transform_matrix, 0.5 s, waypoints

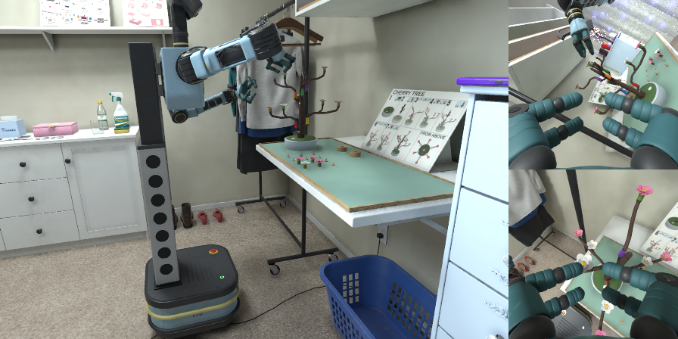R 495 -34 1177, 60 37 -71, 52 -85 -1, 21, tips 19 -19 109, 19 18 109, -19 19 109, -19 -19 109. L 423 200 1097, 42 -89 17, -32 -32 -89, 24, tips 18 20 109, 19 -20 109, -19 -20 109, -19 20 109. Base. Camera -68 -1425 1168, 27 92 -29, 96 -29 -3
right matrix: 0.609 0.519 0.600 0.495 0.364 -0.855 0.369 -0.034 0.704 -0.006 -0.710 1.177; gripper: 0.021; thumb: 0.019 -0.019 0.109; index: 0.019 0.018 0.109; middle: -0.019 0.019 0.109; ring: -0.019 -0.019 0.109
left matrix: -0.851 -0.320 0.417 0.423 -0.315 -0.323 -0.892 0.200 0.420 -0.891 0.174 1.097; gripper: 0.024; thumb: 0.018 0.020 0.109; index: 0.019 -0.020 0.109; middle: -0.019 -0.020 0.109; ring: -0.019 0.020 0.109
base: 0.000 0.000 0.000

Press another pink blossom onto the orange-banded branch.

right matrix: 0.402 0.856 0.325 0.467 0.613 -0.515 0.600 -0.203 0.681 -0.041 -0.731 1.126; thumb: 0.019 -0.019 0.108; middle: -0.019 0.018 0.109; ring: -0.019 -0.019 0.108
left matrix: -0.851 -0.320 0.417 0.423 -0.317 -0.321 -0.892 0.198 0.420 -0.891 0.172 1.098; gripper: 0.023
